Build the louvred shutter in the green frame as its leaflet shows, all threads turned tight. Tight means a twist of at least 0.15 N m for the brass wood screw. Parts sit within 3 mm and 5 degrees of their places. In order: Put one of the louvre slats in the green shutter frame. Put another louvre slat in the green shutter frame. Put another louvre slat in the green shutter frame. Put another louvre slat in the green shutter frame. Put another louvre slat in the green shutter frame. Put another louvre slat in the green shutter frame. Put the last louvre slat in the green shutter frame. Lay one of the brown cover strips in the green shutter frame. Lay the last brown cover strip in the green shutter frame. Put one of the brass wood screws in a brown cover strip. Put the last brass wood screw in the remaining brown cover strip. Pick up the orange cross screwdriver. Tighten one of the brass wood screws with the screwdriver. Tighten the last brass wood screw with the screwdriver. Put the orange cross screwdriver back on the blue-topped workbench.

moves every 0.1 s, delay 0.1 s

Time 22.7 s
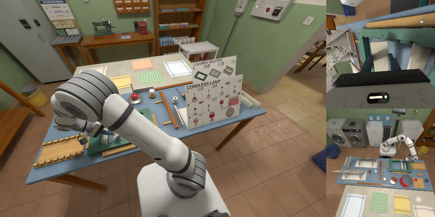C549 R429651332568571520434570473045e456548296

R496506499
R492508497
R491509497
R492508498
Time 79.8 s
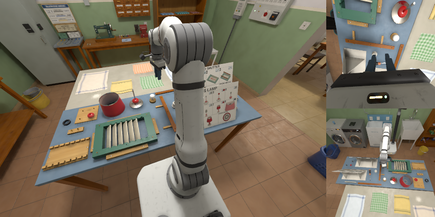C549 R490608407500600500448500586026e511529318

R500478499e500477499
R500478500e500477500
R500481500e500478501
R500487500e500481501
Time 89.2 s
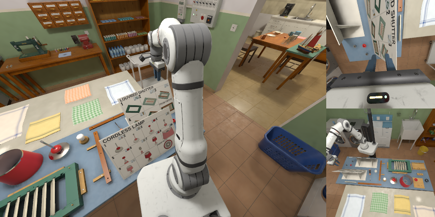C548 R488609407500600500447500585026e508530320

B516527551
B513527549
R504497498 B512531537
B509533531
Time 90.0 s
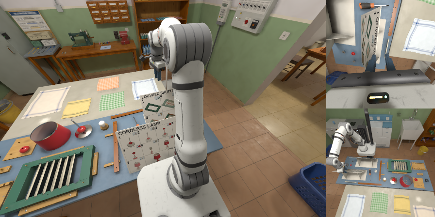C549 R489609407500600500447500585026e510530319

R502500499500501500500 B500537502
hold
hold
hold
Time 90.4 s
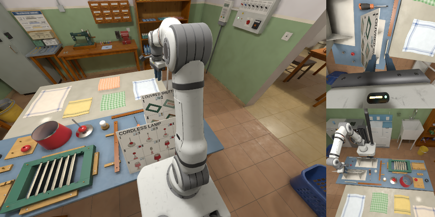C549 R489610407500600500448500586026e511530318

hold
R501509506498501499500 B500500500
R502521514496503499500
R503538525493505498500
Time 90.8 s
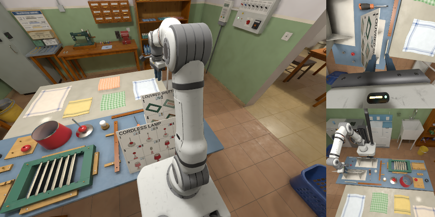C548 R490612408501600498449502586026e510533323

R505548533492508497500
R505556537491509496500
R505559539490509495500
R505561537490508495500
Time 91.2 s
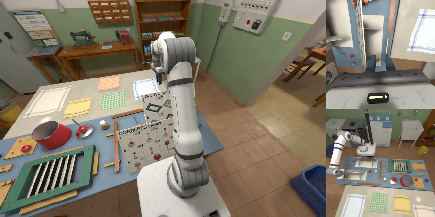C549 R491631421504599486459515590026e507550345

R506560533491507495500
R505554522494506496500
R505548511496504497500
R504542502
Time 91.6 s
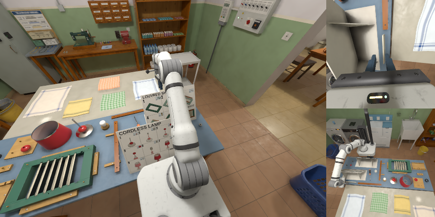C549 R494655432509596473469528591026e505573360

R504541497499501499500
R504540492
R504539490
R503531490
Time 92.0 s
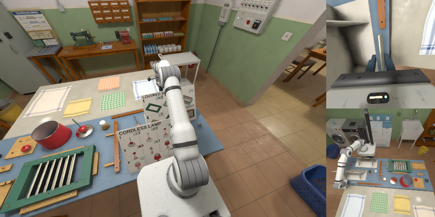C549 R495672431509595471471530591026e505578363

R502523492
R501513496
R501506498
R500501500
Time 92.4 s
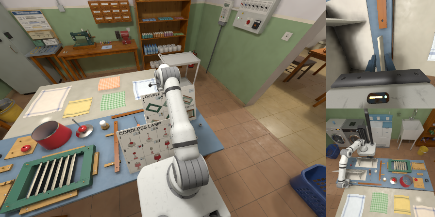C549 R496680428509595472471530591026e505580364

hold
hold
hold
R504505498
R508512497
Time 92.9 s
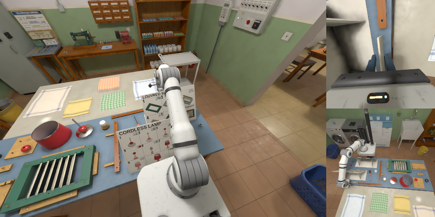C549 R496681428509595472471530591026e505580364

R509517496
R507518496
R504516496
R502513496
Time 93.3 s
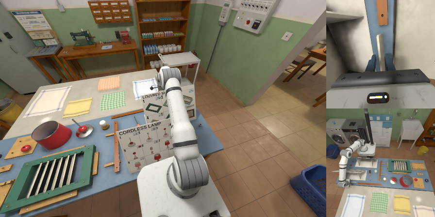C549 R499688426509595472471530591026e506582365

R501508497
hold
hold
R500499500500499501474
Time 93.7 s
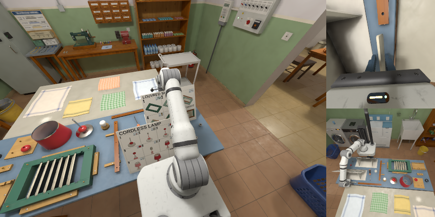C549 R499690426509595472471530591026e506582365

R500499500
R500499500500500500500
hold
hold
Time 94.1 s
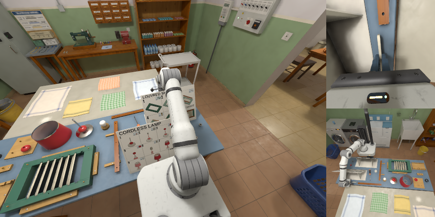C549 R499690426509595472470530591006e506582365

hold
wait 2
R499489503
R498475507
R494456512
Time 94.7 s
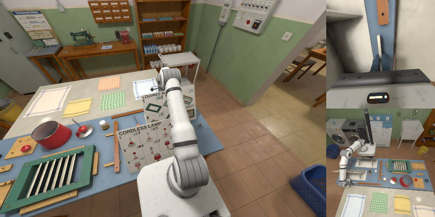C549 R499686427509596472470529591006e506581365

R489445512500499501500
R474442505500497502500
R459449494499495503500
R444463482499494505500
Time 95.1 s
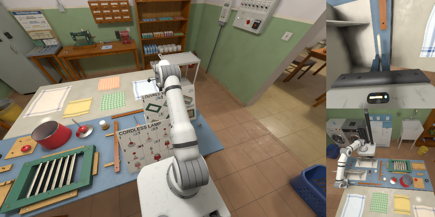C549 R489664429508596472466529590006e503573361

R437475474499492506500
R435483468500491507500
R435485466500490508500
R436486464500490509500
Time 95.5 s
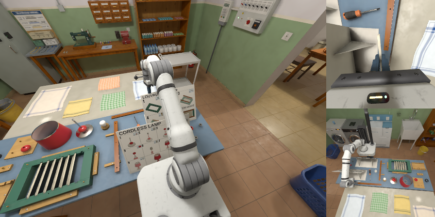C549 R464656418503596473453525585006e492565352

R437487462499489509500
R439488459500488510500
R441490456501486511500
R444491452501485513500
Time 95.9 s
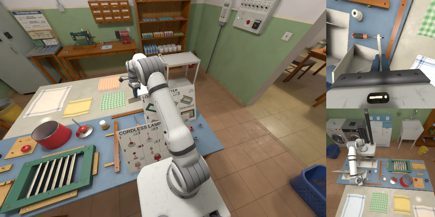C549 R439651402494596473436517575006e483557342

R447493448501483513500
R452497443502481514500
R456500439504480516500
R461502437504480517500
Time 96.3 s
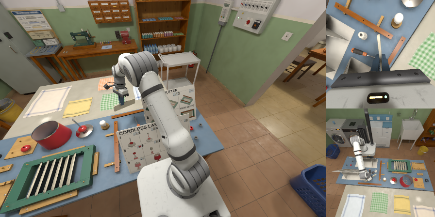C549 R418650379483595474417501556006e478549330

R464503435505480516500
R466505434506480516500
R467506433506480516500
R470507433506481515500
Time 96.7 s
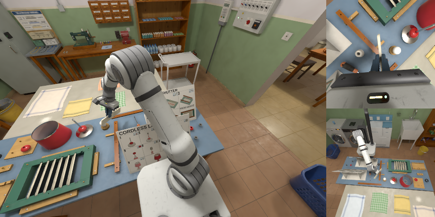C549 R404651353469592475407477530006e476541317

R471508433507482514500
R472509432508483514500
R472509432508483514500
R474510432508484514500
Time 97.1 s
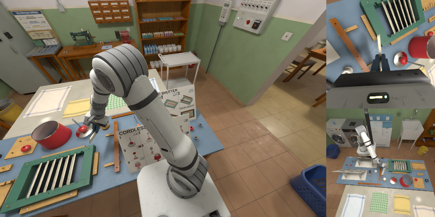C549 R392655326458588476409458504006e473538305

R474511433508485513500
R477513436508486512500
R480516441507487511500
R486521456505491508500
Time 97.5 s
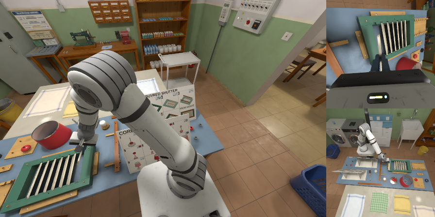C549 R382660300449583476419445481006e467538294

R491525470504495505500
R496529482502497503500
R499530488501498502500
R500527492
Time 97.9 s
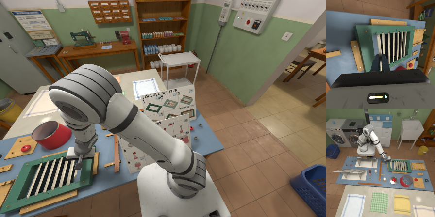C549 R380671291446581476423441475006e458544291

R501522495
R501513497
hold
R500501500
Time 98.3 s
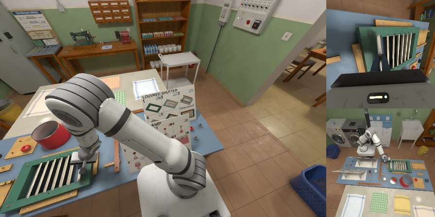C549 R380677289446581476423441475006e455547291

hold
hold
hold
R497506500498501504500
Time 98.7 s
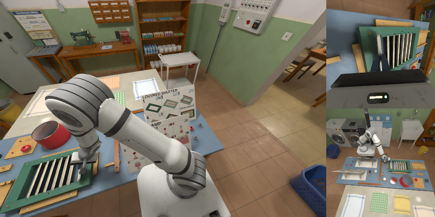C549 R380678289446581476423441475006e454548291

R494512501497501508500
R493514501497501509500
R494510501497501509500
R496506501498501507500
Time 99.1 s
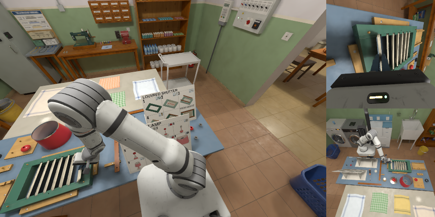C549 R378682289437573474430432478006e450553294

R496504502499501504500
R496504501501502502500
R495505499502503501500
R493507497503503501500
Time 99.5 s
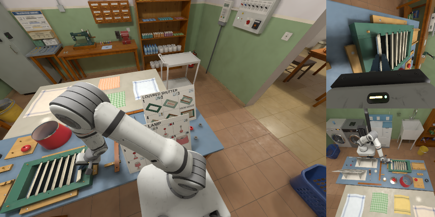C549 R376684289434571476432429479006e447555294

R493507497503503501500
R496505498
hold
R500500500
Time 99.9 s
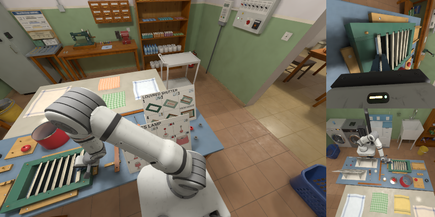C549 R375686288432571479433429479006e446557292

hold
hold
R500500500500500500510
R500500500500500500507
hold
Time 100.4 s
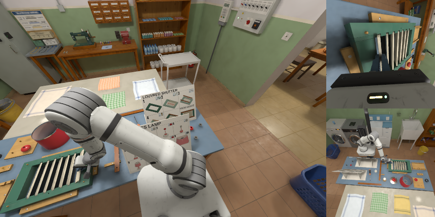C549 R374686288432570479433429479010e446557292

hold
hold
hold
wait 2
R503490501501500498500
